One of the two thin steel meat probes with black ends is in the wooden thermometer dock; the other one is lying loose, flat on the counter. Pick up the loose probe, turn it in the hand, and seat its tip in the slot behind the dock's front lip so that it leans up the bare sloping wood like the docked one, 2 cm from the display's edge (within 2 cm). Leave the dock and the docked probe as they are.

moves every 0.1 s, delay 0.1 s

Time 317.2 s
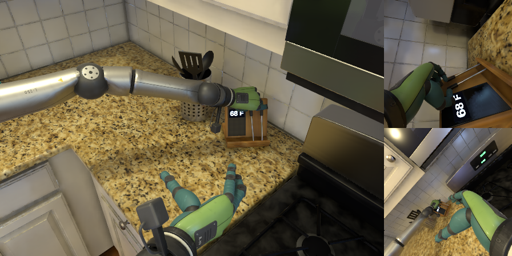C540 R507598334484519597599507515096t515488623i521606624m504606625r487607622l472604602e469646224 L556651456535569563406525524012t517473606i518436608m506456573r490459564l478460557e436600417

hold
Lt499501500r500501501
L500500500
L499496494r500501501l501501501
L498490486
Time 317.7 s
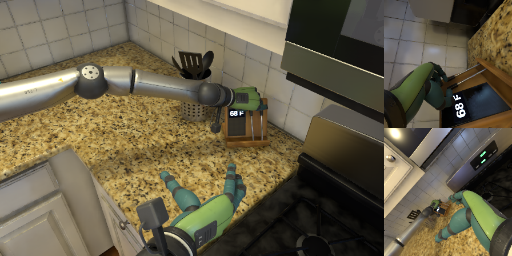C540 R507598334484519597599507515096t515488623i521606624m504606625r487607622l472604602e469646224 L556651456534569563406525524013t517474606i518436608m506456574r490459565l478460559e436600417

L493482478500500501500t501498501
L487475475t501496500
L478472477500500500500
L472473480
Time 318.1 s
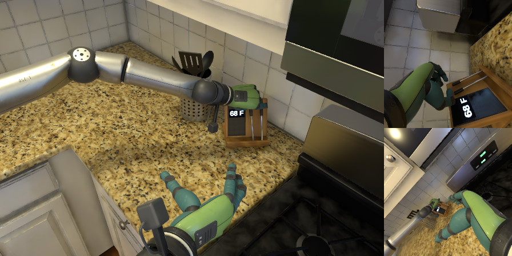C540 R507598334484519597599507515096t515488623i521606624m504606625r487607622l472604602e469646224 L552642446534569564406525524011t517472606i518436608m506456574r490460566l479461560e432592423

L472477485
L475483488
L482490492
L489495496
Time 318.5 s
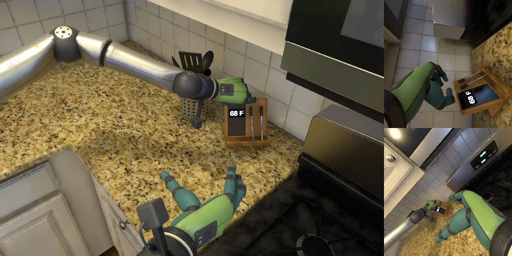C540 R507598334484519597599507515096t515488623i521606624m504606625r487607622l472604602e469646224 L540632440535569564406525524009t518470606i518436608m506456574r490460566l479461560e421582432

L495498499
hold
L500500500
hold
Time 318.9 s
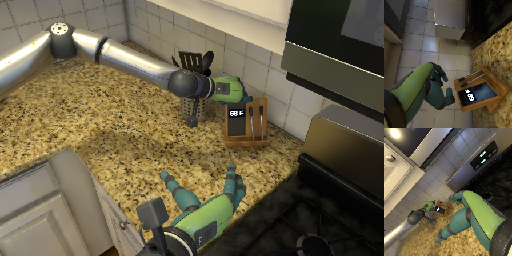C540 R507598334484519597599507515096t515488623i521606624m504606625r487607622l472604602e469646224 L538632439535569564406525524009t518470606i518436608m506456574r490460566l479461560e419580434

L500500500
hold
hold
hold
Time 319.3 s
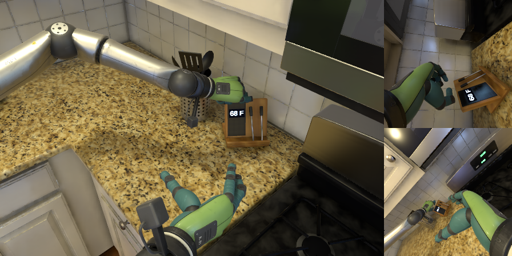C540 R507598334484519597599507515096t515488623i521606624m504606625r487607622l472604602e469646224 L538631439535569564406525524009t518470606i518436608m506456574r490460566l479461560e419580434

hold
hold
hold
hold
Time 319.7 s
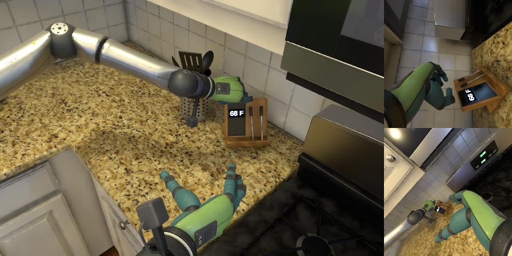C540 R507598334484519597599507515096t515488623i521606624m504606625r487607622l472604602e469646224 L538631439534569564406525524009t518470606i518436608m506456574r490460566l479461560e419580434

done
